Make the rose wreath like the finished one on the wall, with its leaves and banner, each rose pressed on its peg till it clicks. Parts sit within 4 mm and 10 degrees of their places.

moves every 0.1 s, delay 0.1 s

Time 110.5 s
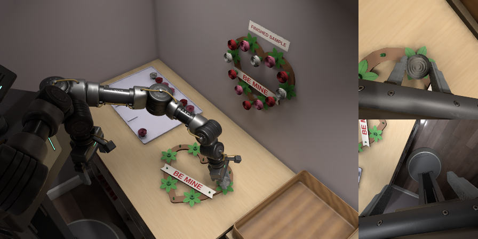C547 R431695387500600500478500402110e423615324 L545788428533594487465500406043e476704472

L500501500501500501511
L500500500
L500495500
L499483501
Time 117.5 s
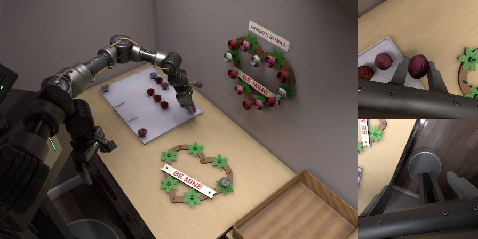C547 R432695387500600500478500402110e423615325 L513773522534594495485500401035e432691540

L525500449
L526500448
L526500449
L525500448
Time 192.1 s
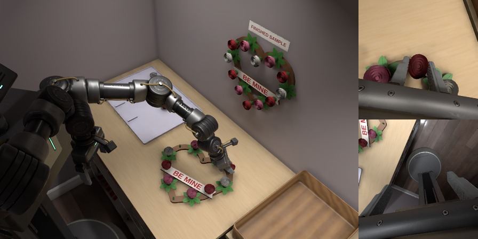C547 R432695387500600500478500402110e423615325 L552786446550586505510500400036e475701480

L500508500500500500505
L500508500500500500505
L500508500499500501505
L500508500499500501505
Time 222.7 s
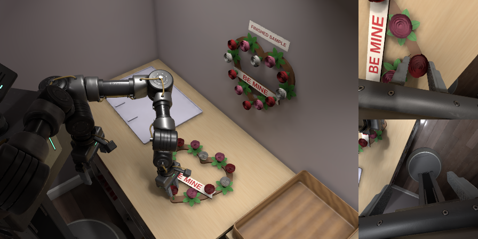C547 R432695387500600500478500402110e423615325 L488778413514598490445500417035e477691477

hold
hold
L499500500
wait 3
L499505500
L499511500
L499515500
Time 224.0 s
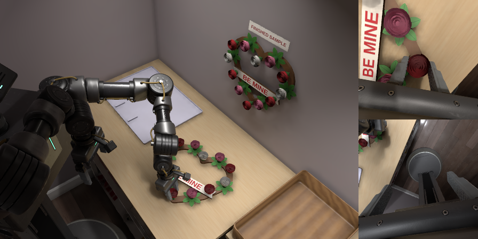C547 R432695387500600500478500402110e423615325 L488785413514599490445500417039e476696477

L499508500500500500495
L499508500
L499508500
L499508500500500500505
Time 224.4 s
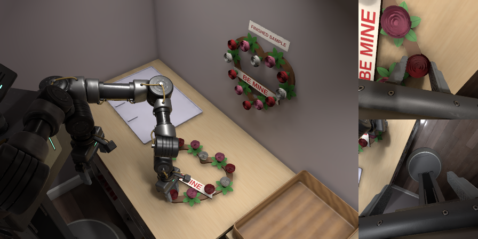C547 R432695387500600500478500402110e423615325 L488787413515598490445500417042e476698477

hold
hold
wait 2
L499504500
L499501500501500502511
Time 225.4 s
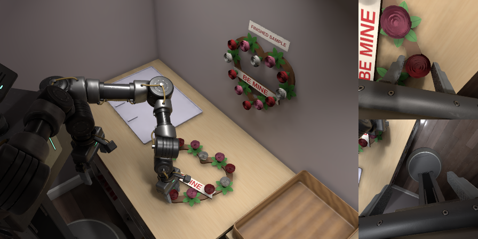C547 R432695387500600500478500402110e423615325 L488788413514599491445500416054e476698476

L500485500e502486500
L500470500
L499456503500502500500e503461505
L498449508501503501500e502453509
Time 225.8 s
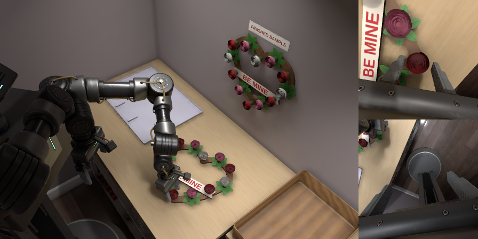C547 R432695387500600500478500402110e423615325 L488782413514598490445500416054e477693477

L496448519502507502500e497447517
L494455530503512503540e491452527
L492468541503515504540e487467534
L491481548504517505540e484479538
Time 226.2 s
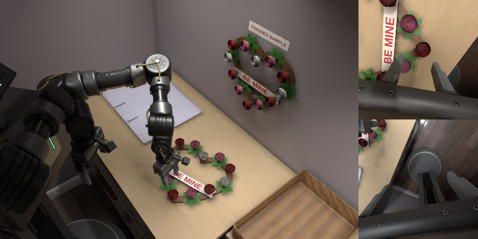C547 R432695387500600500478500402110e423614325 L487762420512599491437500422057e476674483

L492490549505518505538e484480535
L491498548505519505500e484486531
L492499543505517504500e485490529
L493500538504514503500
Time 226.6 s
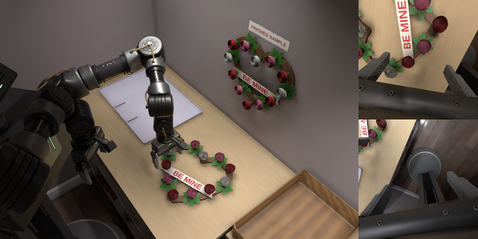C547 R432695387500600500478500402110e423615325 L483757440504600495420500440110e469666498

L495500529504511502500
L497500520503508501500
L498500510
hold
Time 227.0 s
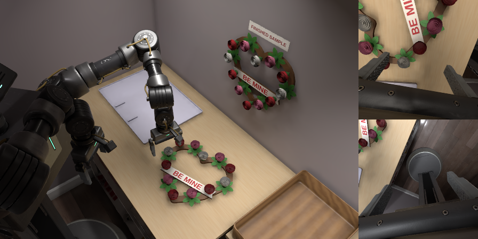C547 R432695387500600500478500402110e423615324 L481757452500600500411500455110e465665506

hold
hold
hold
hold
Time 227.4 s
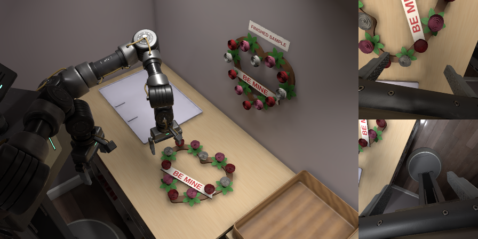C547 R432695387500600500478500402110e423615325 L481757453500600500411500455110e464665507

hold
hold
hold
hold
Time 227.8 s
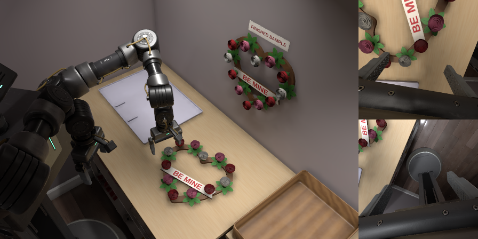C547 R432695387500600500478500402110e423615325 L481757453500600500411500455110e464665506

hold
hold
hold
hold
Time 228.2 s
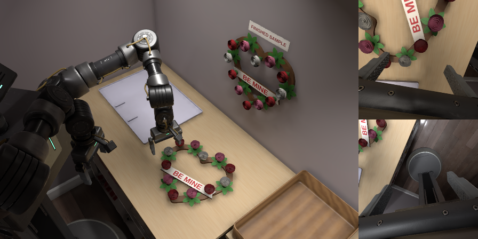C547 R432695387500600500478500402110e423615325 L481757453500600500411500455110e464665506

done
